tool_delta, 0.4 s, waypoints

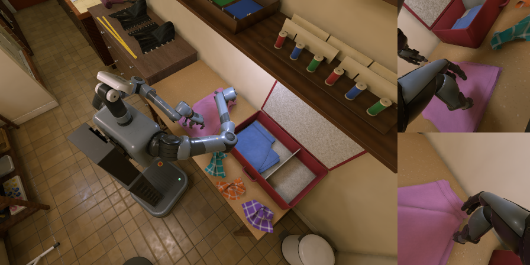R 220 1125 852, -3 100 -5, 46 6 89, 61, tips 17 9 124, 27 86 125, 6 86 124, -13 40 67. L -12 1134 647, -13 99 -5, -98 -13 -16, 31, tips 17 -14 123, 26 -79 125, 6 -43 75, -13 -41 67. Base. Camera 1218, 0 88 47, 100 0 0

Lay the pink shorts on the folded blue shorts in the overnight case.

R492453486496497454502t500499500i500500500m500500500r500501500 L401502483505497540499t500500500i500500500m500500500r500500500 B500500500
